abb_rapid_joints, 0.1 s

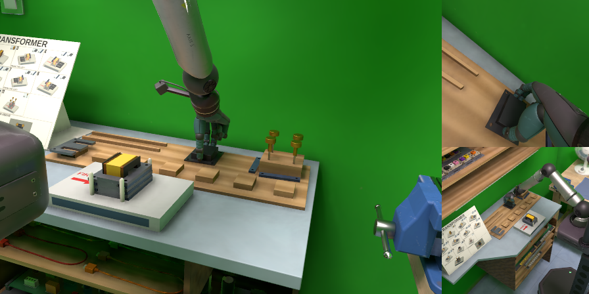R joints 10 66 6 74 29 5 -41, 718 -36 29, 0 0 -100, 100 7 0, 63, tips 15 7 124, 24 85 125, 6 85 125, -10 42 56, -22 41 51. Torso joints 822. Base. Camera -103 -341 361, 89 29 -34, 33 -94 6
MoveAbsJ [9.9,65.8,6.0,73.7,28.8,5.0,-41.0], vmax, fine, tool0;
g_MoveTo 63.1;
Set_thumb [15.4,6.9,124.4];
Set_index [23.5,84.9,125.2];
Set_middle [6.1,85.1,125.1];
Set_ring [-10.3,42.0,56.4];
Set_little [-21.8,41.5,51.5];
Set_torso [822.5];
Set_base [0.0,0.0,0.0];

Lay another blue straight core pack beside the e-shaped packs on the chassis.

MoveAbsJ [10.0,66.0,6.2,73.7,28.7,4.8,-41.2], vmax, fine, tool0;
g_MoveTo 48.6;
Set_thumb [16.2,27.6,122.6];
Set_index [22.7,73.5,124.4];
Set_middle [6.0,74.8,123.3];
Set_ring [-10.5,42.2,56.3];
Set_little [-21.3,41.1,51.7];
Set_base [0.2,0.0,0.0];
